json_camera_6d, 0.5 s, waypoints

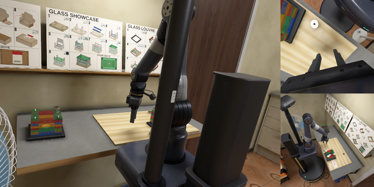R -36 126 962, -15 95 26, -14 24 -96, 43. Base. Camera 463, 14 -96 -26
{"arm": {"position": [-0.036, 0.126, 0.962], "rotation": [0.979, 0.177, -0.099, -0.140, 0.238, -0.961], "gripper": 0.043}, "base": [0.000, 0.000, 0.000]}

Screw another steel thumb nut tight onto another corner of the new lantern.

{"arm": {"position": [0.065, 0.173, 0.979], "rotation": [0.952, 0.056, 0.302, 0.273, 0.296, -0.915], "gripper": 0.043}, "base": [0.000, 0.000, 0.000]}
